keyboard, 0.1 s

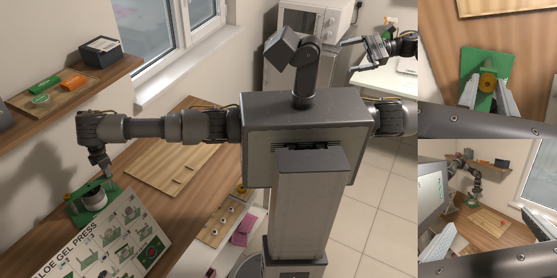R 472 599 1089, -99 15 -2, -8 -38 92, 110. L -519 1013 957, 0 100 0, 61 0 -79, 29. Base. Camera 1156, -5 66 75, 100 7 0

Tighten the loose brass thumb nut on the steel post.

L> r1 z14
